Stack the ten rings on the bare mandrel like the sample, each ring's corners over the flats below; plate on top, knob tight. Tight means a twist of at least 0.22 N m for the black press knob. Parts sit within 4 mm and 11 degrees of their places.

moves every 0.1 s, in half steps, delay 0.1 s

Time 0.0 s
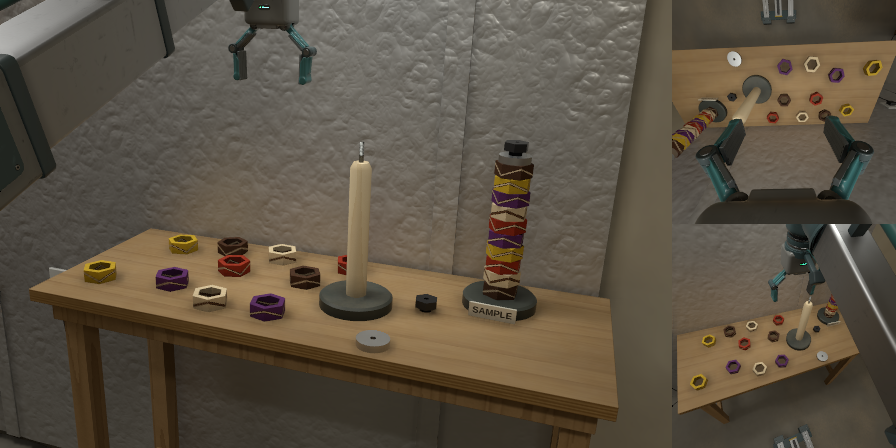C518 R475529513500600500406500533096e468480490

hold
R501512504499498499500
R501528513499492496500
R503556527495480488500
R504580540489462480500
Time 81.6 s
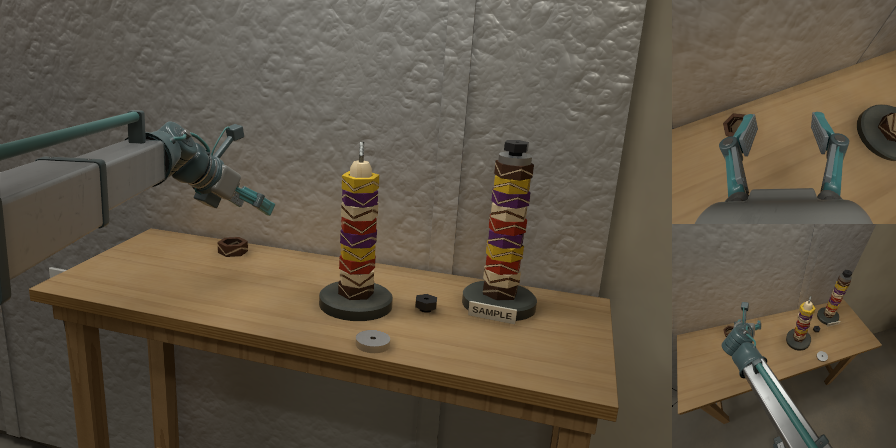C518 R457595562546557567583499444070e428560499

R429566585501456501500
R437568580500460500500
R458566566500470500500
R477558546500482500500
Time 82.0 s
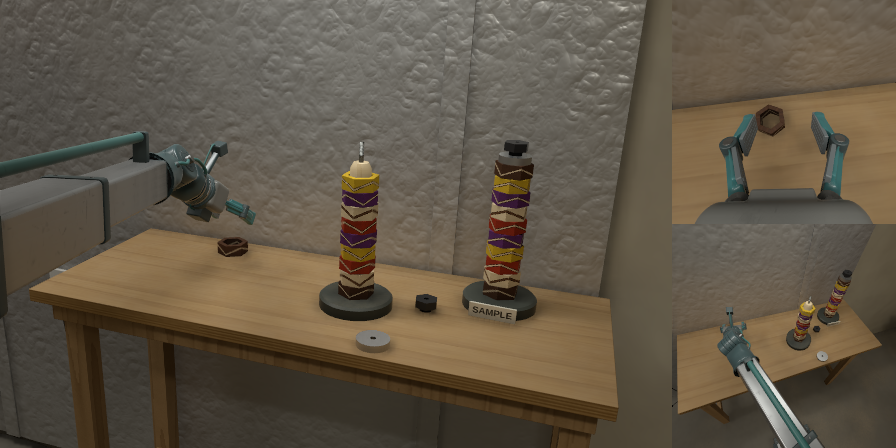C518 R447605574531557576593500463070e427570507

R493536525
hold
hold
hold
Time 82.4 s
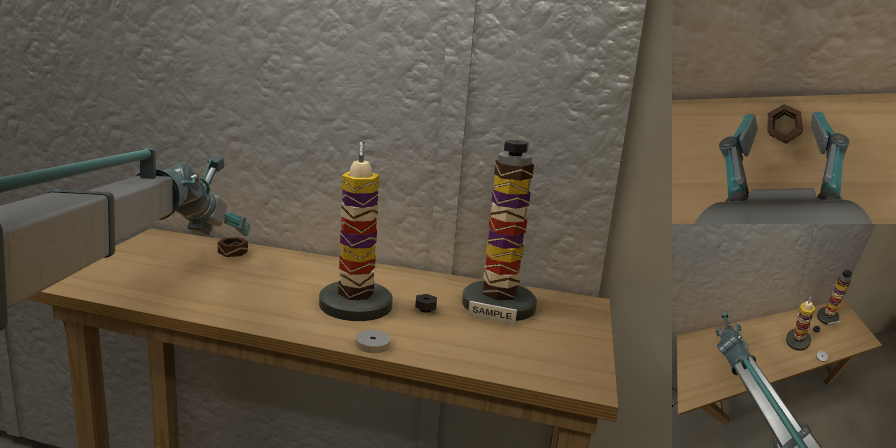C518 R445611579527557578595500468070e428575510

R504514510500498500500
R506528519
R510546526
R508550526
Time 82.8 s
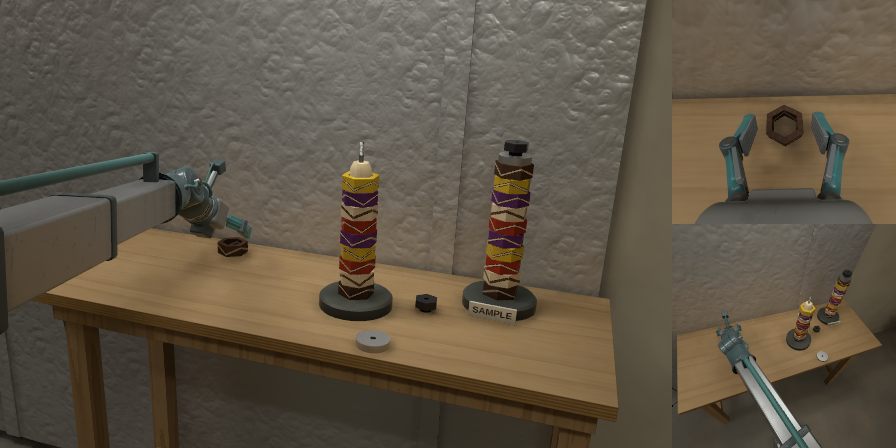C518 R446615582526557578595500468070e429578512

R506544519
R502534511500500500476
R501520504
hold
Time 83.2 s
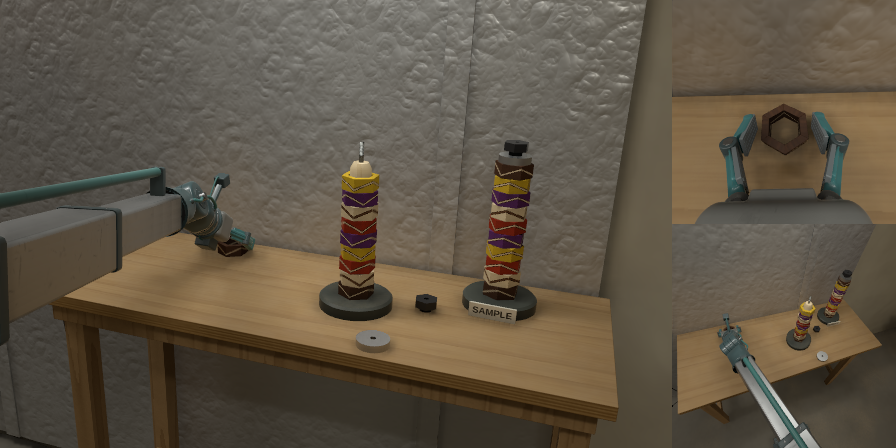C518 R447621584526557578595500468066e430584515

R500502500
hold
hold
hold
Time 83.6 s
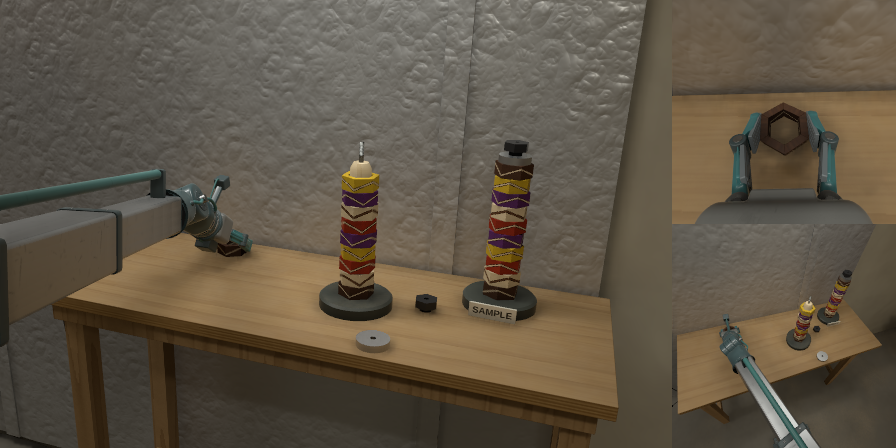C518 R447621584526557578595500468055e430584515

hold
R501478499
R503454497500502500500
R513418491500510500500
R525396480500520500500
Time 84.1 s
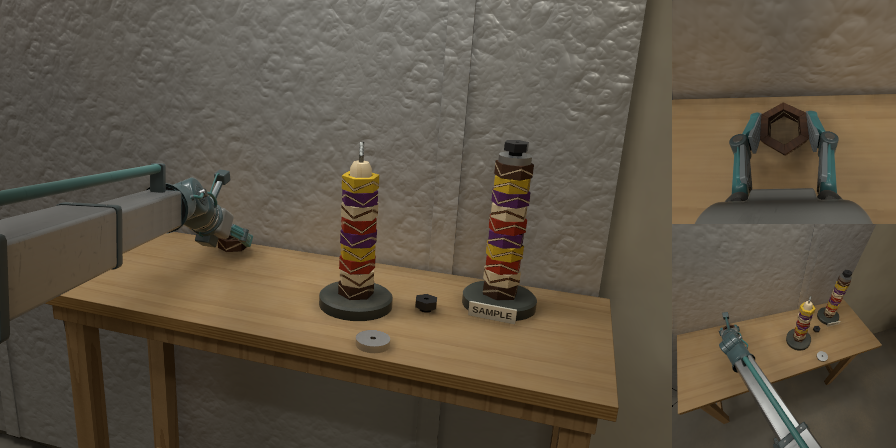C518 R448613583528557577594500466055e430579515

R541390468500532500500
R551396458501540499500
R557406453501546499500
R558412451501548499500
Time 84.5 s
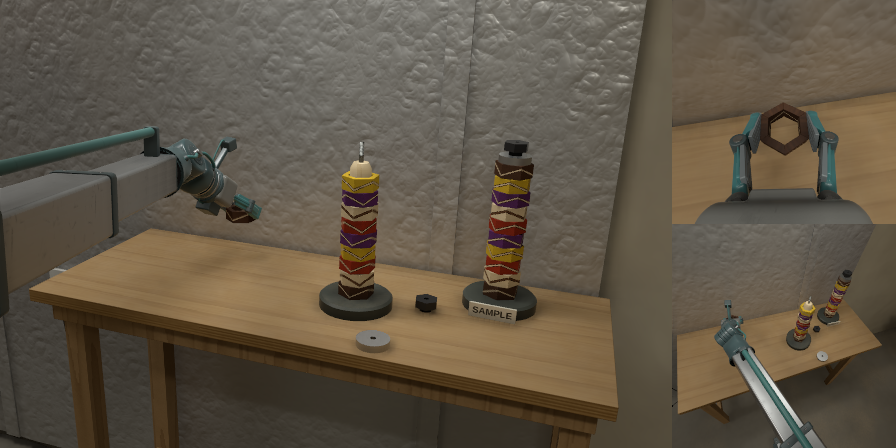C518 R456596576545557569584500446055e429563512

R560412453501548499500
R561416451501548499500
R561416451503550497500
R558418451501550499500
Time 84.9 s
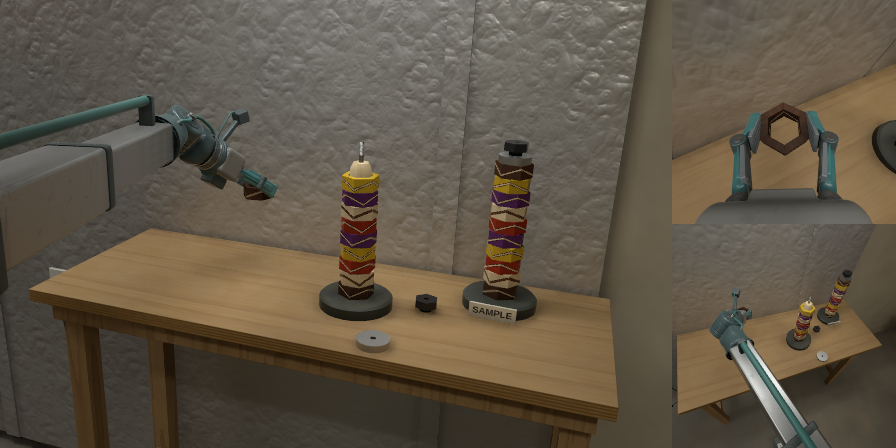C518 R465583569560556556568500427055e429550512

R556418451501550499500
R556420451500548497500
R557422450500548497500
R557424450500548497500
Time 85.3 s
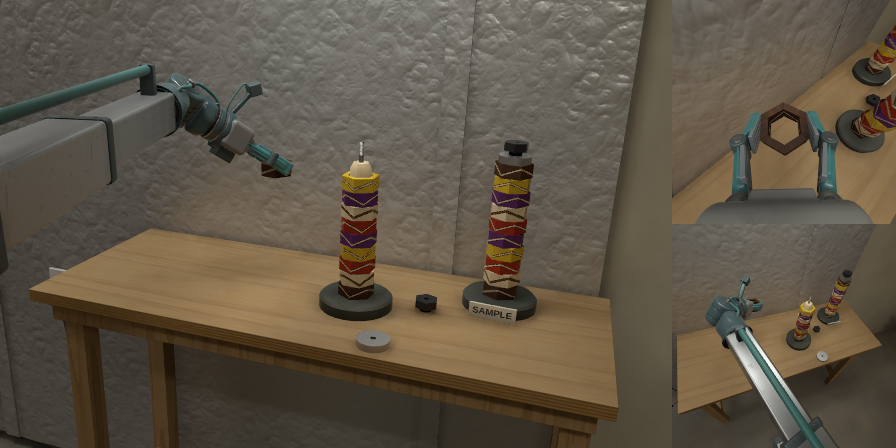C518 R475569560574555538545500411055e430539514

R557426450500548497500
R556426448500548497500
R557428447499548499500
R559432443500548500500
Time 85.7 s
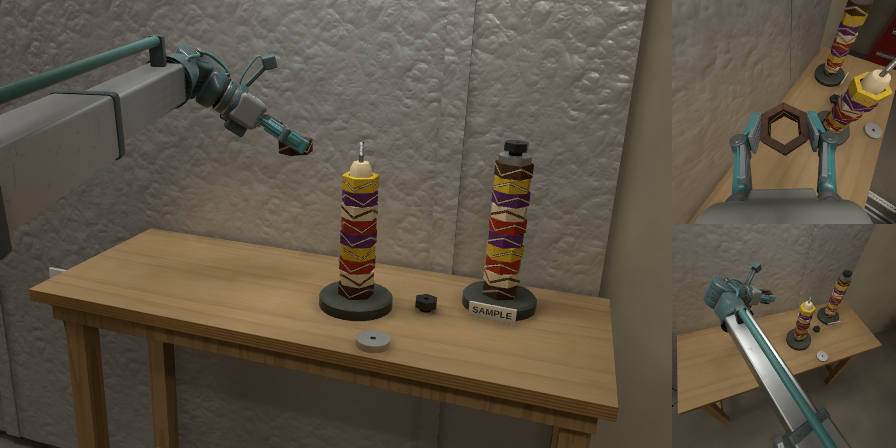C518 R485555550583554513515500401055e435528518

R560438439500548500500
R561448433500548500500
R565458426499550501500
R571470418500548503500
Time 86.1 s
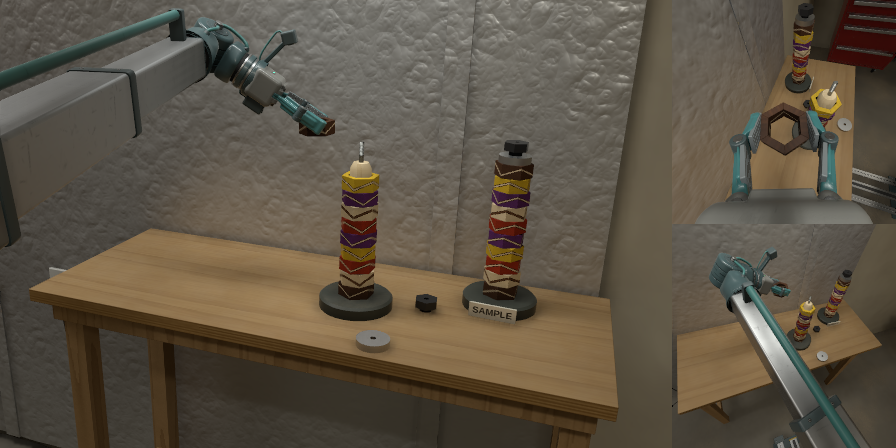C518 R494547541583555492491500400055e443519520

R576484411501544504500
R577492410501538504500
R568500421501528504500
R552502441500518503500
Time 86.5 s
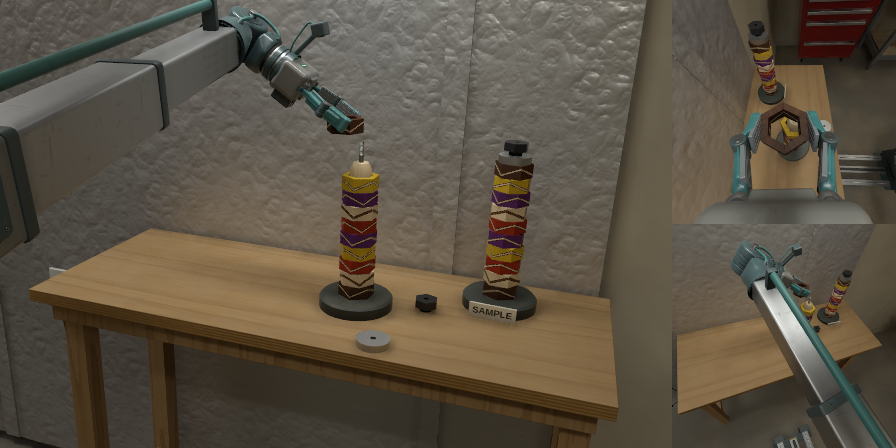C518 R507545526578557474468500405055e458516517

R530504467
hold
hold
hold
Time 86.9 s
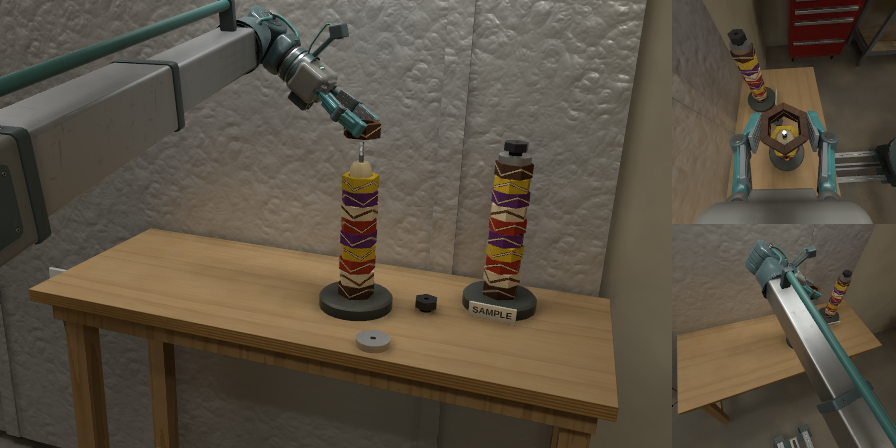C518 R511546522577557471465500406055e462516514

R500500500
hold
R500508500
R500522500
R500540500
R500556500
R500562500
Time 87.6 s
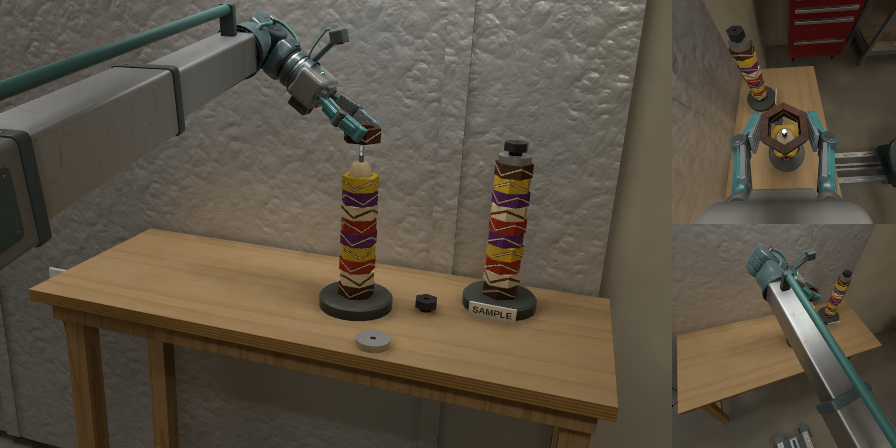C518 R511551522577557471465500406055e462521514

R500564500
R500552500
R500538500
R500524500
